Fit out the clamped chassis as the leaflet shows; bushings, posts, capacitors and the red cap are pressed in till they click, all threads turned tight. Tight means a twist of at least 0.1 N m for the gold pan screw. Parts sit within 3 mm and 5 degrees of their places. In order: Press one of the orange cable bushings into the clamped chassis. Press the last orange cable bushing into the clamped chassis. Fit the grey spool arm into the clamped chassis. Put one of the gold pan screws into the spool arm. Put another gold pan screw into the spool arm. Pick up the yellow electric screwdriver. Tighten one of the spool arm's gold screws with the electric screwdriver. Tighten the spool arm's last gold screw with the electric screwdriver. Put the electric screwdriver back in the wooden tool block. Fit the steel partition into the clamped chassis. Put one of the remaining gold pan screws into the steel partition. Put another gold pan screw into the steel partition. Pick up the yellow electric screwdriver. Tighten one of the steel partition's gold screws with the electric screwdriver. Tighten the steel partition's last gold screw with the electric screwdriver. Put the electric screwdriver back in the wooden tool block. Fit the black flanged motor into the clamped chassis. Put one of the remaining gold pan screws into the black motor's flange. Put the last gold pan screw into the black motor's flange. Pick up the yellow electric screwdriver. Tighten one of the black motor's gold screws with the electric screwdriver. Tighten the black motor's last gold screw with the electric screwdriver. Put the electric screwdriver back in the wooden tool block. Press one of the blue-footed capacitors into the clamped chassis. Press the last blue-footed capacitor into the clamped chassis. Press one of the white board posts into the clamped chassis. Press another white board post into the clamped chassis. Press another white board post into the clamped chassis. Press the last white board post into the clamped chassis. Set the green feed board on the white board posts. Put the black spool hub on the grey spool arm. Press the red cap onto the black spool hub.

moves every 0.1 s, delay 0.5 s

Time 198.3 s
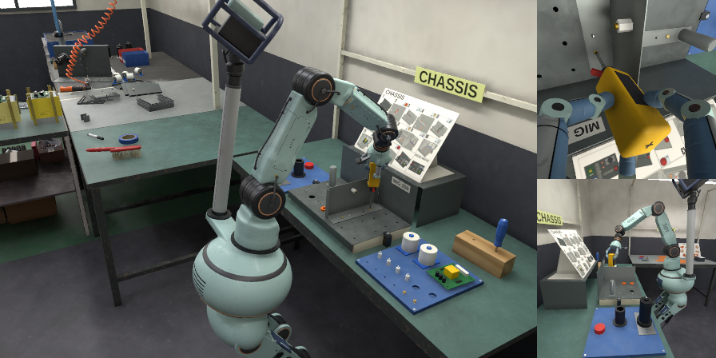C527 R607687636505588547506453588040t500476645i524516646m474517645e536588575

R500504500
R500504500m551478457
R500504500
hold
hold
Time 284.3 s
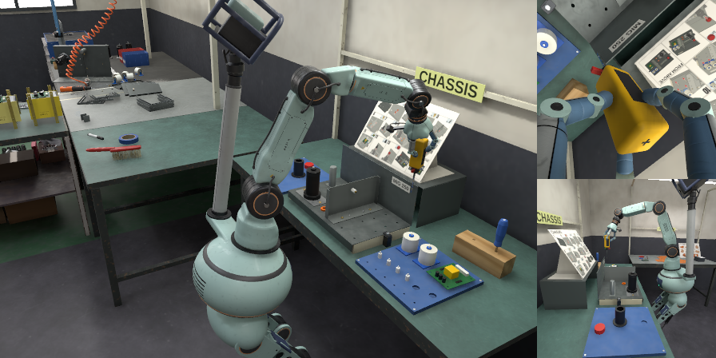C527 R640653603530589535560454565039t500475645i525513645m475511645e536587567

R545516475500508500500
R545519475500508500500
R543521476500508499500
R535522479501506499500
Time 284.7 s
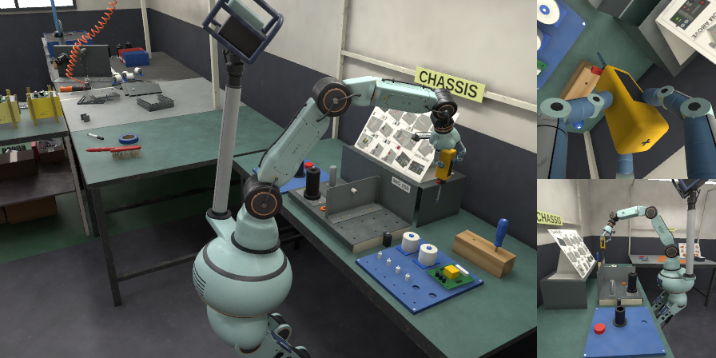C527 R660658590534589530568454557039t500475645i525514645m475511645e552596565

R526522485501504499500
R514519492500503499500
R505515498
R500507501
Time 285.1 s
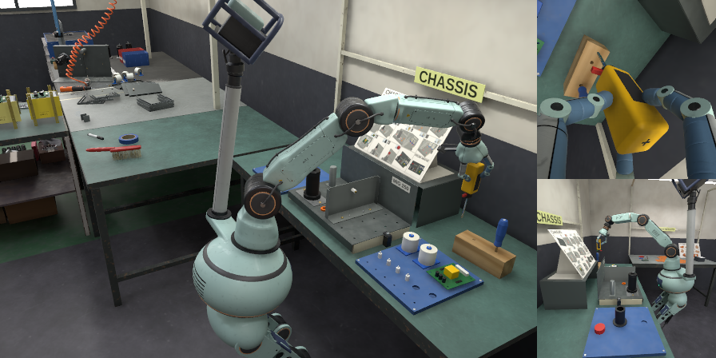C527 R682668578537589526575454547039t500475645i525514645m475511645e570612561

Rt500536476i453475458m547477457
hold
hold
R499502500499499500500
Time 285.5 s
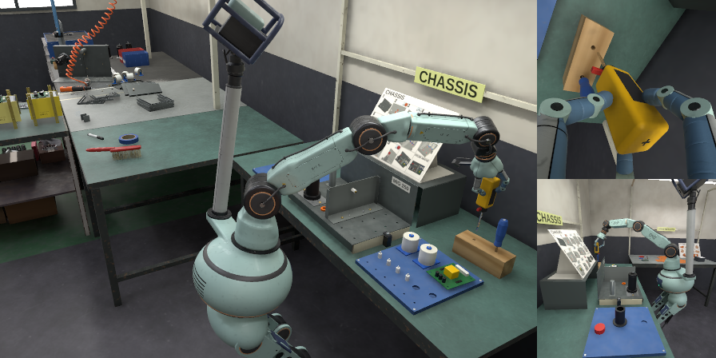C527 R687676574539589525577454545039t500475645i525514645m475511645e576621559

R498506501498497499500
R498510501498496499500
R498511500498496500500
R499512500
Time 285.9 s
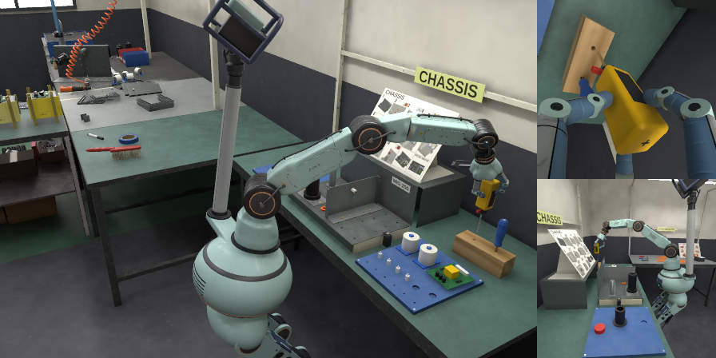C527 R687676574539589525576454545039t500475645i524514645m474511645e576621559

R500511500
R500513500
R499518500
R499522500
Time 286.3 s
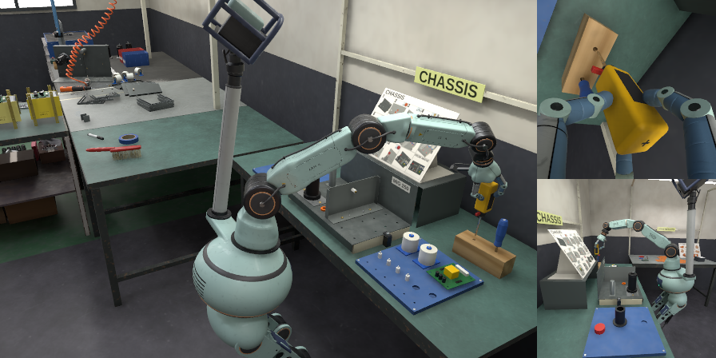C527 R687681575538589524574455550039t500475645i524514645m474511645e576621560

R500523500
R500521499
R499517499
R500511500
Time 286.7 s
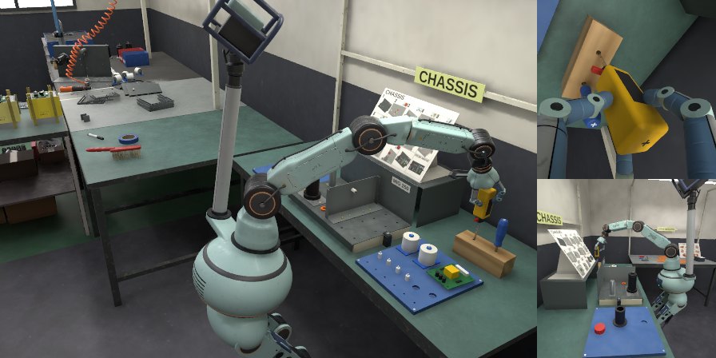C527 R687688575538589524574455551039t500475645i524514645m474511645e577622560

R500507500t500528484i462478472m540481471
Rt500510496i485491494m516493494
Rt500499500i501500500m499500500
Rt500497500i502501500m498501500
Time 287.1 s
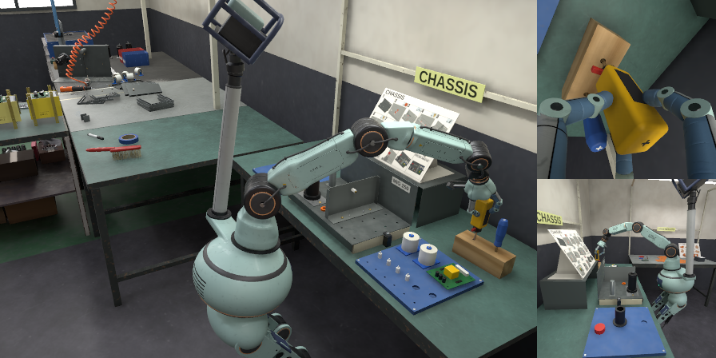C527 R687696575538589524574455551039t500475645i524515645m474510645e578624560

Rt500496500i503502500m497502500
Rt500487501i509505500m492507500
Rt500487501i511505500m492509500
Rt500491501i507504500m495507500
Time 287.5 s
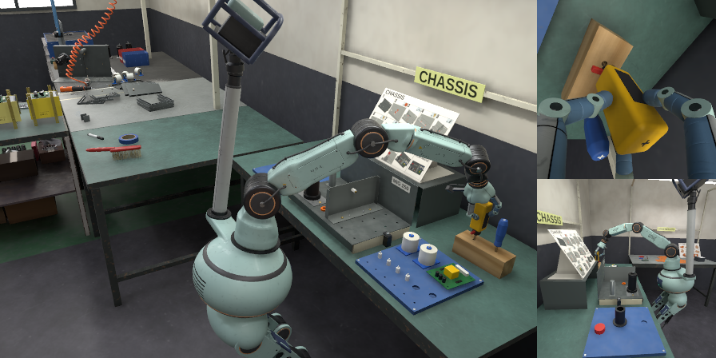C527 R687698575538589525574455550042t500473645i525515646m472511646e578624560

Ri503501501
Ri500500501m500501501
hold
hold
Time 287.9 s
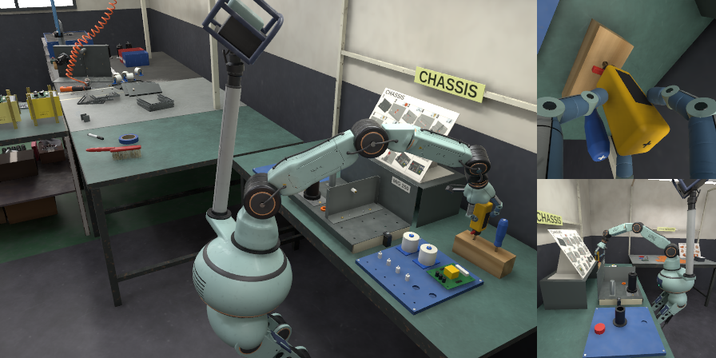C527 R687698575538589524574455550064t500461646i535520646m465519646e578624560

R498495499
R495490497
R493484496
R492480495
R491479494
R491479494t500496501i503502500m497502500
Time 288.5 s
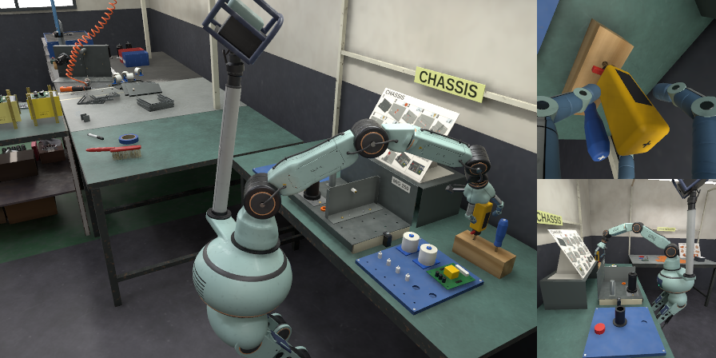C527 R686697574538589524574455550067t500459646i536521647m464520647e578624560

R491480495
R490481495t500497500
R484487493499500501500
R477496491498500503500
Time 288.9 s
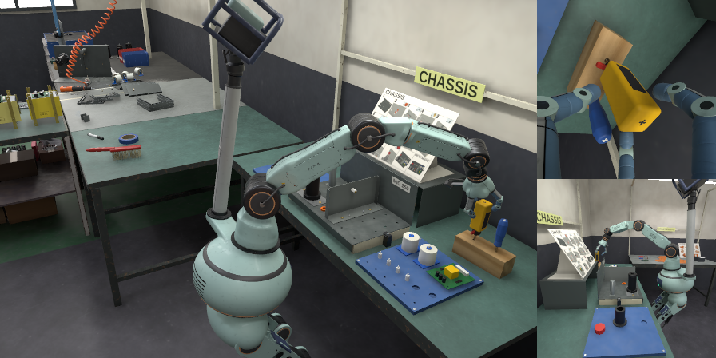C527 R683688572538589524574455550067t500459646i536521647m464520647e574618559

R469508490496501506500
R463520490495501508500
R462529491494500510500
R464534493493500512500
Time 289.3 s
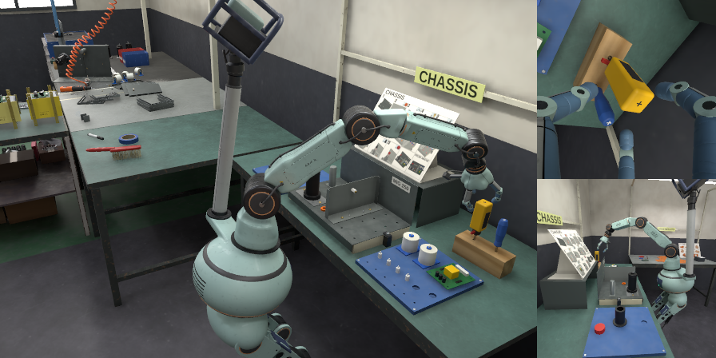C527 R677682569537590524574456551073t500456647i539523647m461522647e569611559

R466537495492501513500
R468539496492501514500
R471538496492500513500
R474537496493500512500
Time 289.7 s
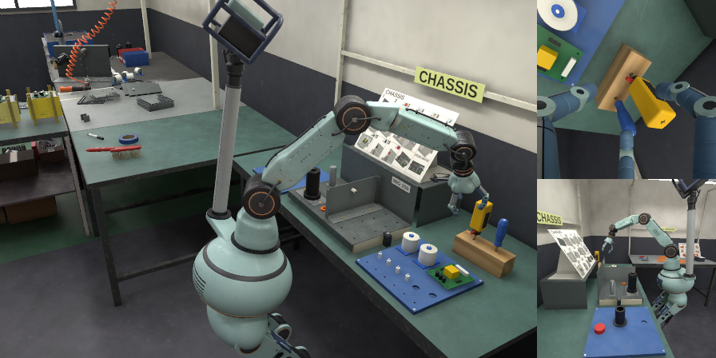C527 R661691565526595516579469553074t500455647i539523647m461522647e562604559

R480532498494501509500
R488525500496500506500
R495518500498500503500
R498513499
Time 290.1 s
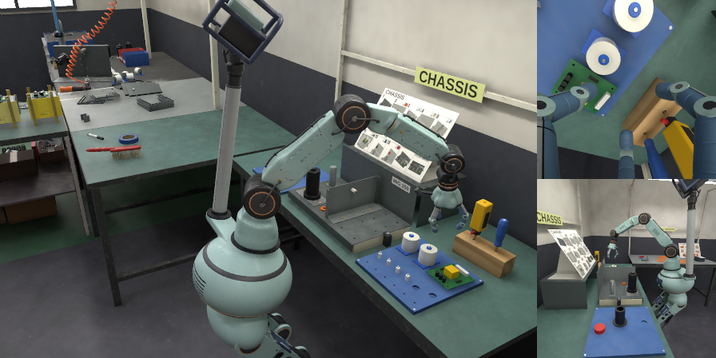C527 R648706563510599506583488555074t500455647i539523647m461522647e564606561

R500506500
R500502500
hold
hold
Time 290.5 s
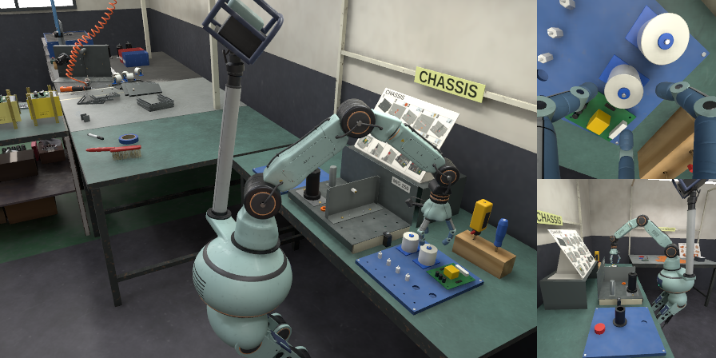C527 R642718562500600500584500555074t500455647i539523647m461522647e568610563

R500504499
R500509499
R500515498
R501519498500500499500
R500517499
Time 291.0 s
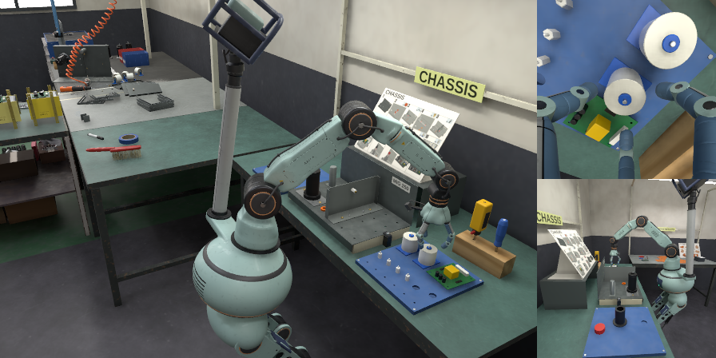C527 R642719562500600500584500554074t500455647i539523647m461522647e568611563

R500511500
R500505501
hold
hold
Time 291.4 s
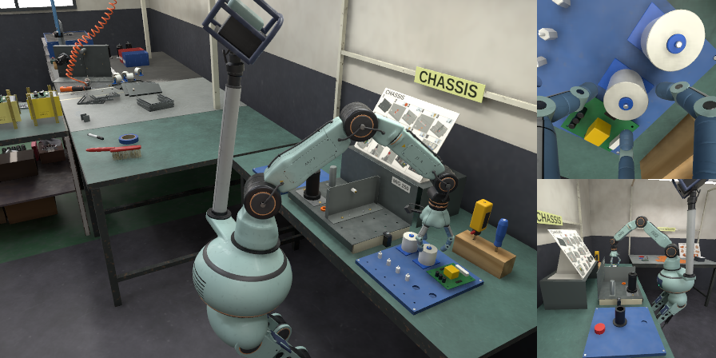C527 R642725561500600500584500554074t500455647i539523647m461522647e570613562

Rt500505500i496497500m505497500
hold
Rt500505500i495497500
Rt500505500i495497500m505497500
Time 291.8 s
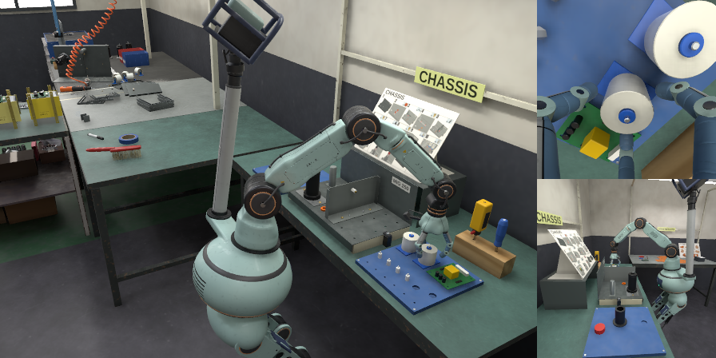C527 R642729562501600500584499554074t500455647i539523647m461522647e571615563

Rt500505500i495497500m505497500
Rt500505500i495497500m505497500
Rt500505500i495497500m505497500
Rt500505500i495497500m502499500
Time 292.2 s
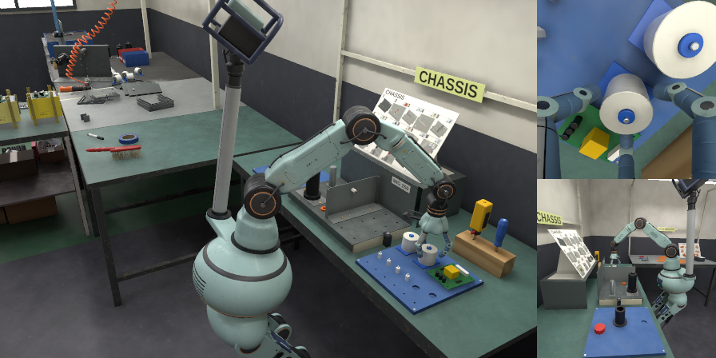C527 R642729562501600500584499554065t500460647i535520647m465520647e571615563

Rt500509497i488493496m512493496
Rt500526489i468482482m533481482
Rt500539478i454473464m547473463
Rt500542474i452472458m549472457
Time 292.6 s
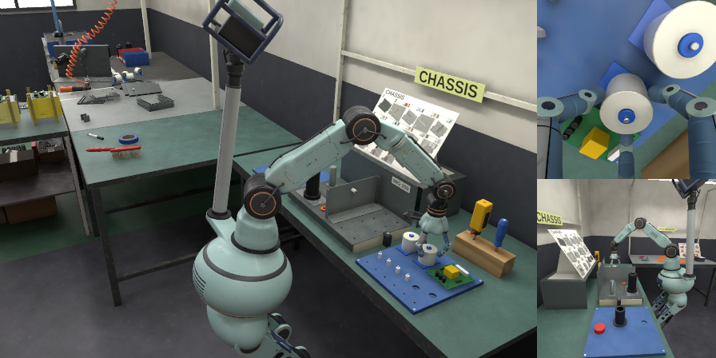C527 R642728561501600500584499554054t500465647i530517647m470517647e571614563

Rt500541475i453472459m549472458
hold
hold
R500493500t500539476
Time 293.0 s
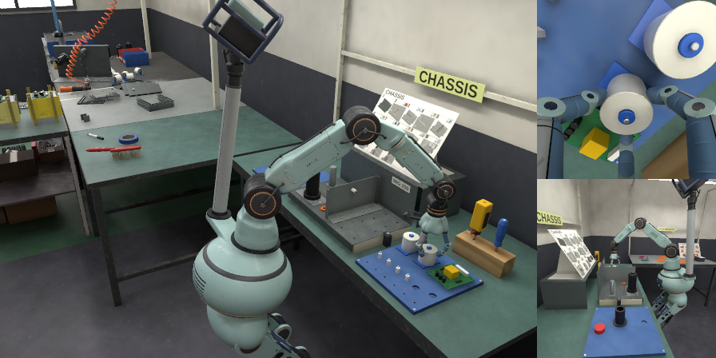C527 R642729561501600500584499554049t500468646i528517646m472516646e571615563

R500485500
R500475502
R498467506
R494463518500499500500
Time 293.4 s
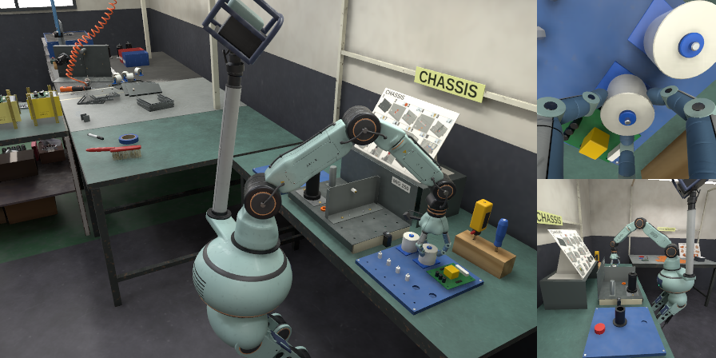C527 R642729561501600500584499555048t500469645i528517646m472517646e571615563

R490464530
R485473542500500501500
R482484548
R480493551
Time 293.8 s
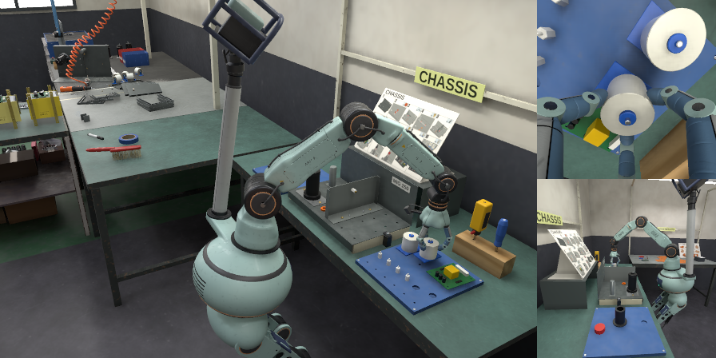C527 R642719563501600500584499554048t500469645i528517646m472517646e567610563

R479499551
R478504551
R479507550
R482512542501500501500
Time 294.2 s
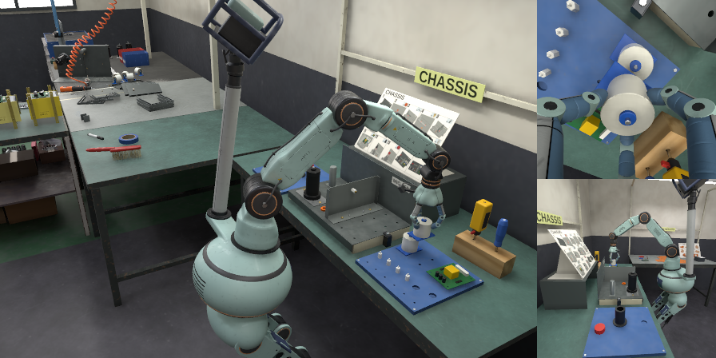C527 R635707582501600500584500555048t500469645i528517646m472517646e560603569

R486516532
R492516518
R497514506
R499508500500500500500
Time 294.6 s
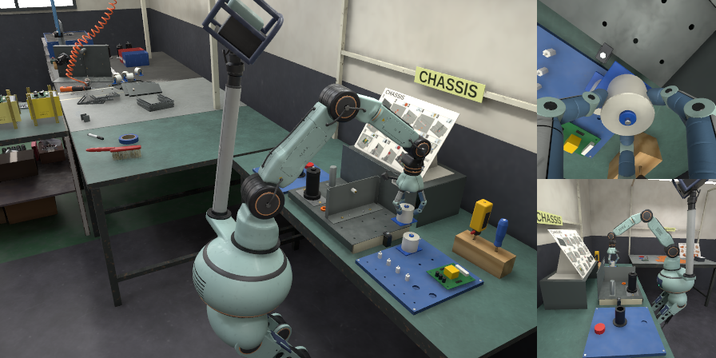C527 R626709604500600500584500555048t500469645i528517646m472517646e555601578

hold
hold
hold
R501502500
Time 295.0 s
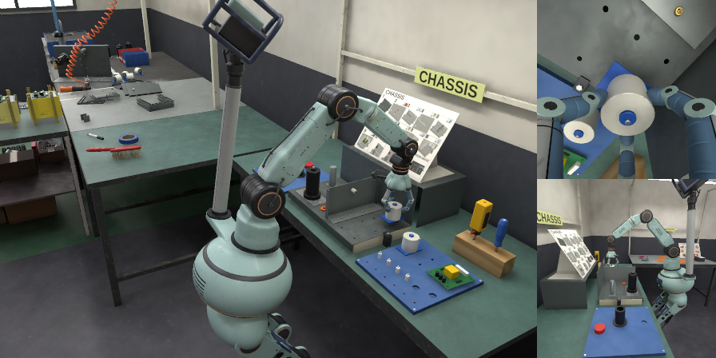C527 R623715611500600500584500555048t500469645i528517646m472517646e556604582

R501504499501498499500
R500505499
R499504499500498499500
R499504500
R500503500
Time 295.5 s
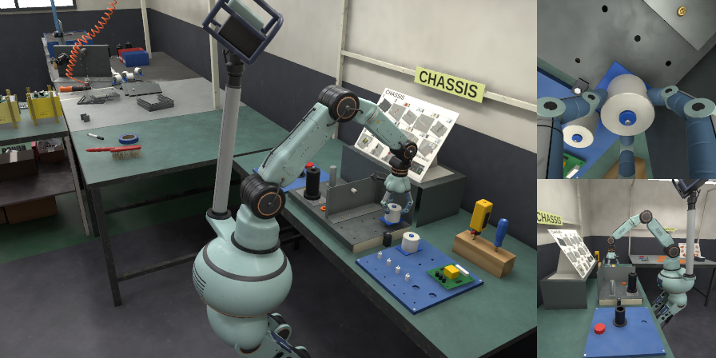C527 R623716611500600500584500555048t500469645i528517646m472517646e557604583

hold
hold
hold
hold
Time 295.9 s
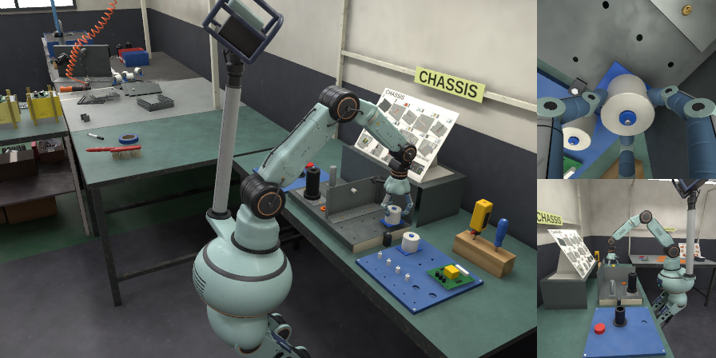C527 R623719610501600501582499557048t500469645i528517646m472517646e557604583

R500500500500499499500
R499502500
R499504500
R500507500
R500509500t500539478i453471459m549472458
R500512500
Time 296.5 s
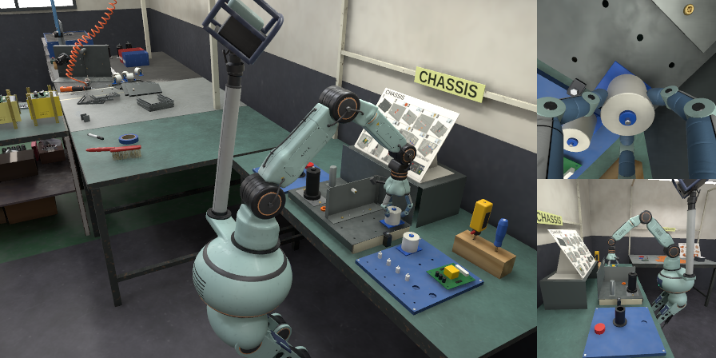C527 R623719610502600501582498558048t500469645i528517646m472517646e557604583

R500514500
R500514500t500540477i453472461m548472460
hold
R500509499
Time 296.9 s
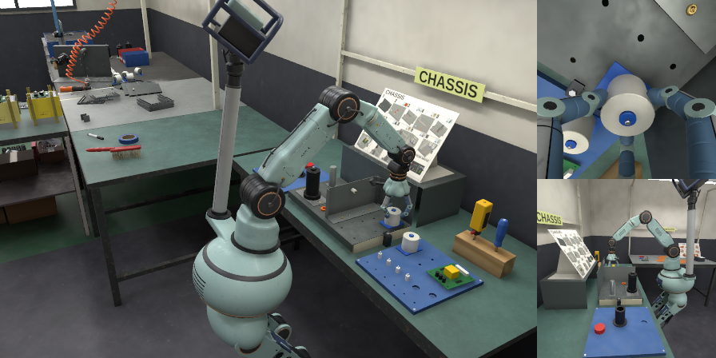C527 R623720610503600501581497558048t500469645i527517646m472517646e557605583

R500505499
R500502500
R500501500t500531485i461476474m540476474
R500500499t500511496i485491494m516491494
Rt500499500i501500500m500501500
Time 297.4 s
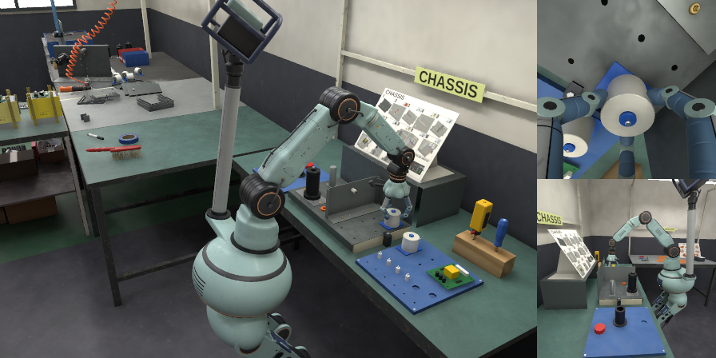C527 R622721610503600501581497558048t500470645i527517646m472517646e558606583

Rt500497500i502501500m498501500
Rt500496500i503502500m496502500
R500501500t500490501i507504500m492504500
Ri508504500
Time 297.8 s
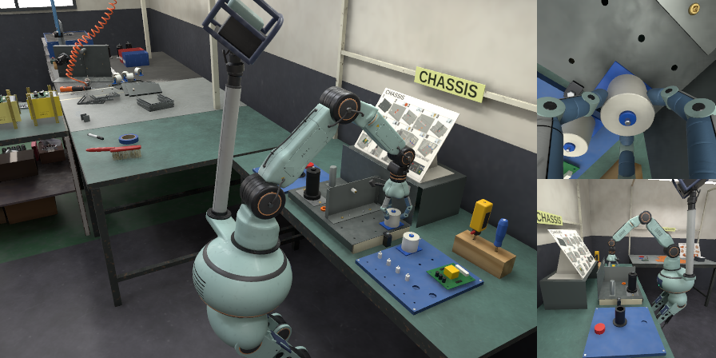C527 R623721610502600501581498558049t500469645i528518646m471517646e558605583

Rt500494501i506502500m495502500
Ri502500500
hold
hold
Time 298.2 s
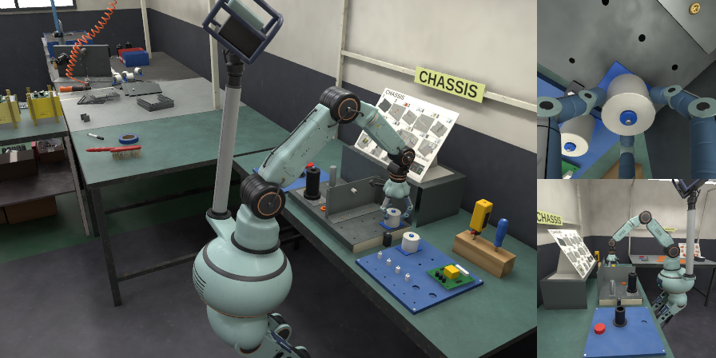C527 R622721610502600501582498558059t500463645i532520646m467520646e558605583

hold
R500494500
R500487500
R500481500
R501478499t500498500i502501500m499501500
R502477495
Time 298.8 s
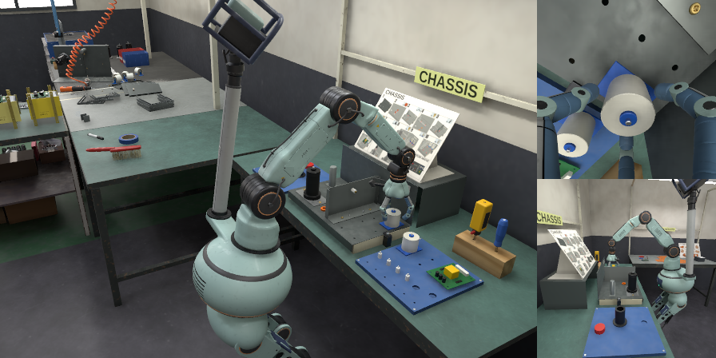C527 R622721610502600501581498558070t500457646i537522646m463522646e558605583

R504480487500499501500
R509486473500498501500
R513494460500497501500
R516503453500497501500
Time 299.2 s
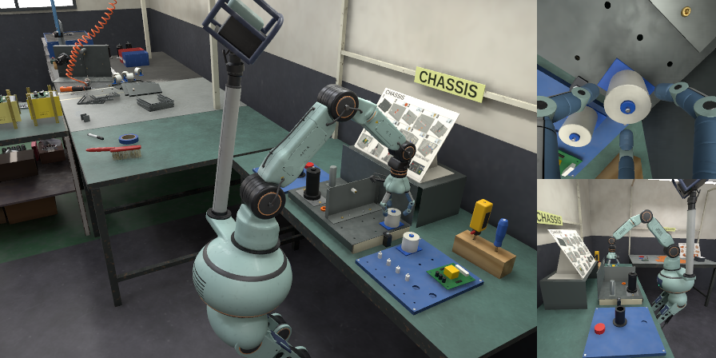C527 R623713610502600501581498558071t500457646i538522646m462522646e555602582

R516511453499497501500
R514519460499498501500
R510524472
R505522485500499500500
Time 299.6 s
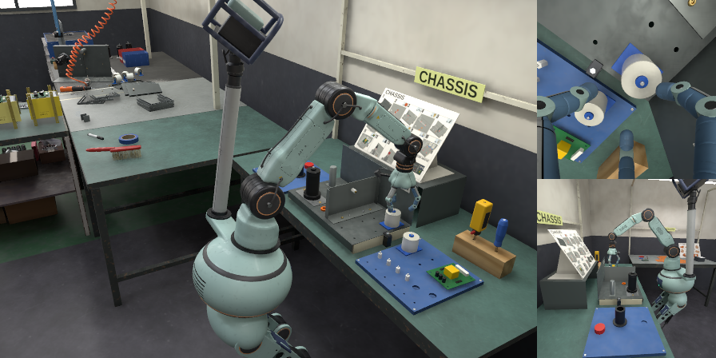C527 R627708596501600501580499561073t500456646i539523646m462522646e554600576

R502516495
R500508500
hold
hold
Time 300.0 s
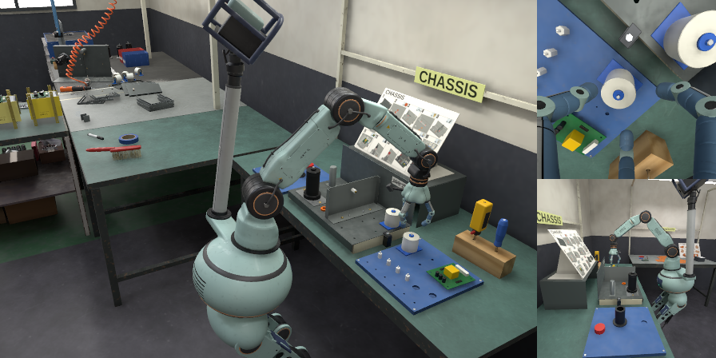C527 R632716581500600501578500563073t500456646i539523646m462522646e561604571

hold
R500504500
R500509500499500499500
R500516500
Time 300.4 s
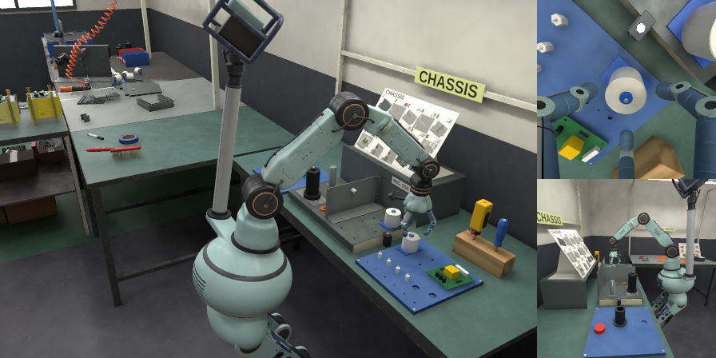C527 R633719581500600501578500563073t500456646i539523646m462522646e563606570

R500520500
R500517500
R500512500500500499500
hold
hold
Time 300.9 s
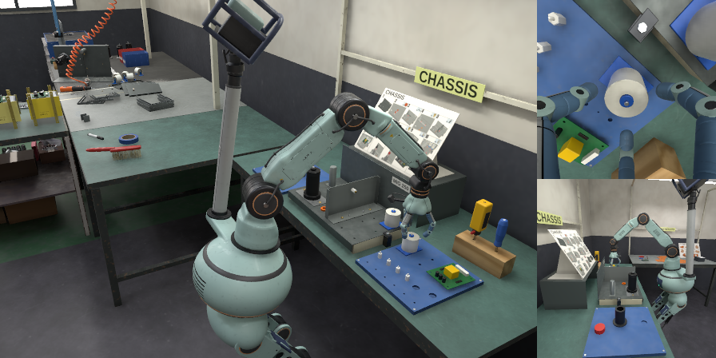C527 R633723580501600500578500563073t500456646i539523646m462522646e564607571

R500500500
Rt500505500i496497500m504497500
hold
hold
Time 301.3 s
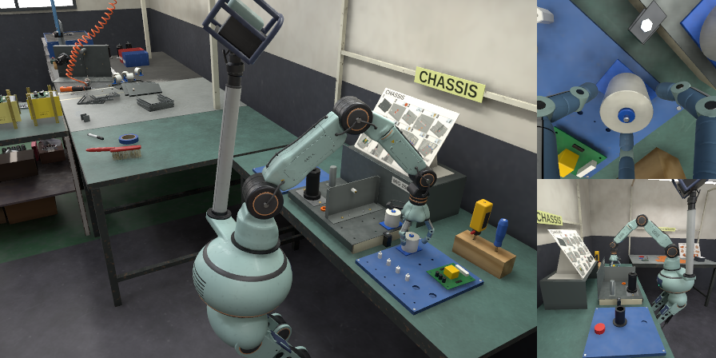C527 R633729580501600500577499563073t500456646i539523646m462522646e566610571

Rt500504500i496498500m504498500
Rt500504500i496498500m504498500
Rt500504500i496498500m504498500
Rt500504500i496498500m504498500
Rt500504500i496498500m504498500
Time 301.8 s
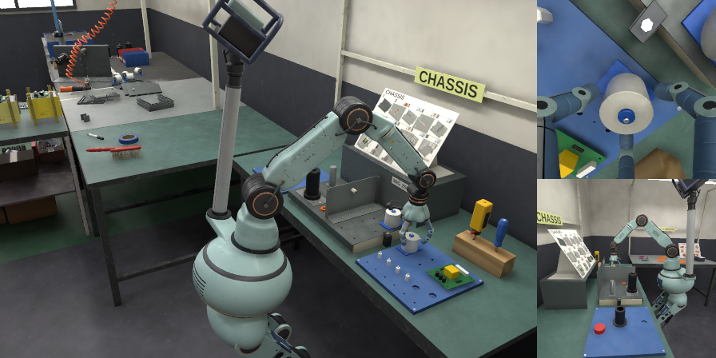C527 R633729580501600500578499563066t500460646i536521646m465520646e566610571

Rt500504500i496498500m504498500
Rt500499500i500500501m500500501
Rt500516495i480488492m520488492
Rt500532485i461477476m539477475
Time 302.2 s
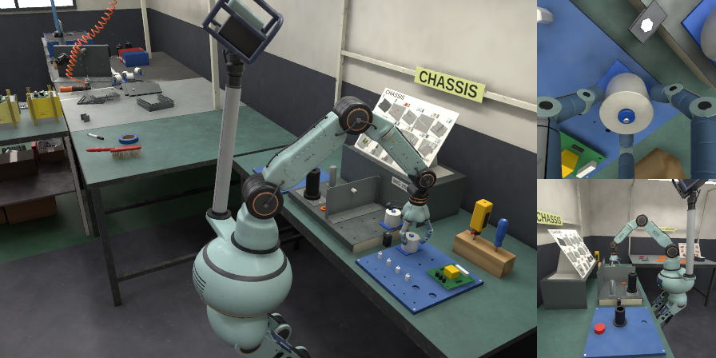C527 R633729580501600500578499563057t500464646i532519646m469518646e566610571

Rt500543474i452472459m548472458
Rm547473459
Rt500541476i453472461
Rt500540476m547473460
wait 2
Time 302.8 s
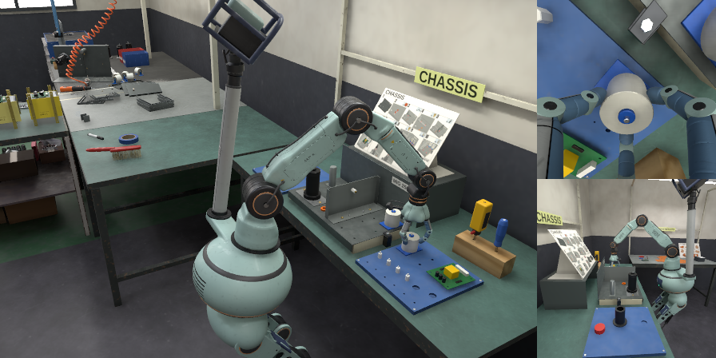C527 R633729580501600500578499563048t500468646i528517646m473516646e566610571

R500493500
R500485500
R499476503
R497469509
R493461518
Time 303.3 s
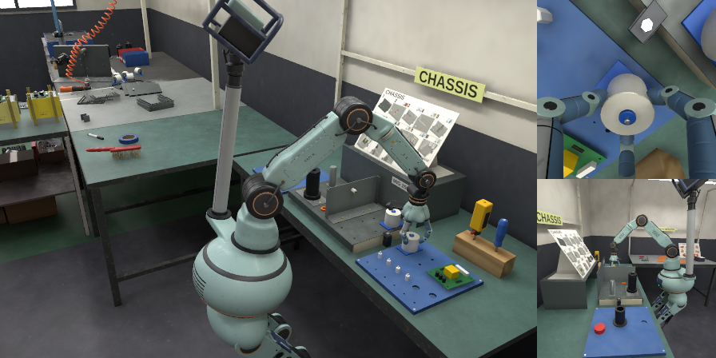C527 R633729580501600500578499563048t500469645i528517646m473516646e566610571

R490458527500500501500
R486461535
R484468540
R481476544
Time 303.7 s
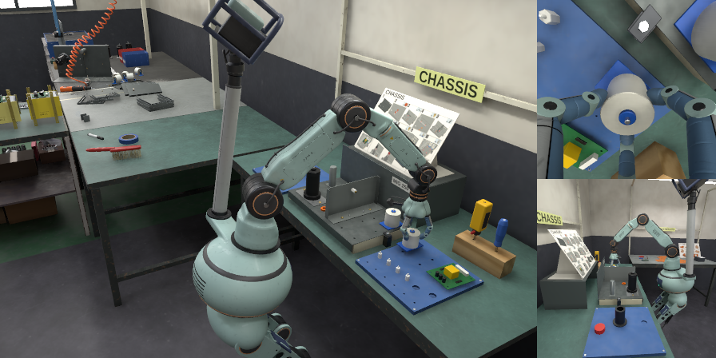C527 R632721581501600500578499563048t500469645i528517646m473516646e562605571

R479484548
R478493549
R479502548501500501500
R483514540
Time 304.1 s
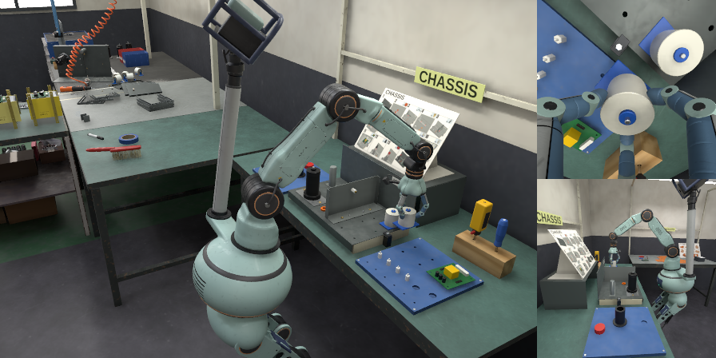C527 R626703596501600500578500563048t500469645i528517646m473517646e552598575

R489524530
R497530516
R503532504
R503526499
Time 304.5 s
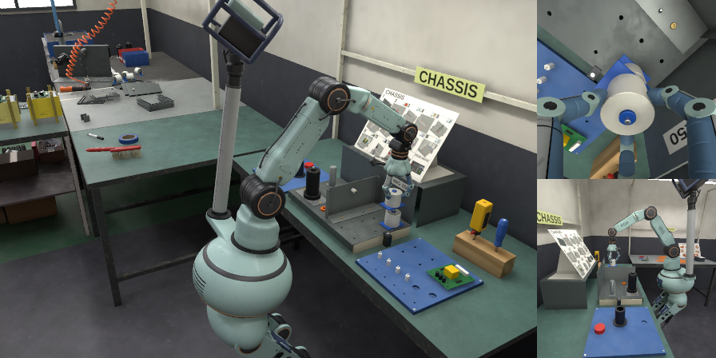C527 R618699615501600500578500563048t500469645i528517646m473517646e548597582

R501516498
R500508499500500500500
hold
hold
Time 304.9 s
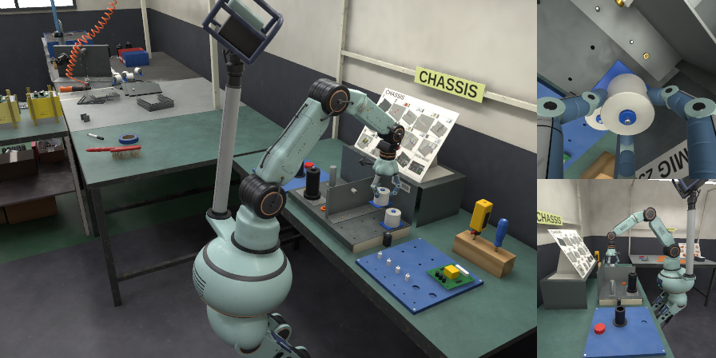C527 R614710626500600500578500563048t500469645i528517646m473517646e552602588

hold
R500502499
R500505499500499499500
R500506500
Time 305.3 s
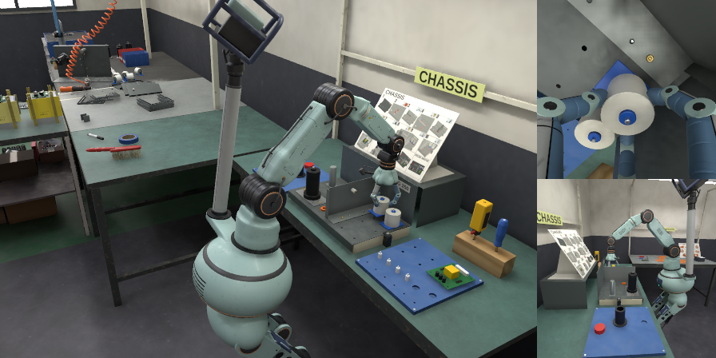C527 R615716626500600500578500563048t500469645i528517646m473517646e554604589

R499504500500499499500
hold
hold
hold
R500501500
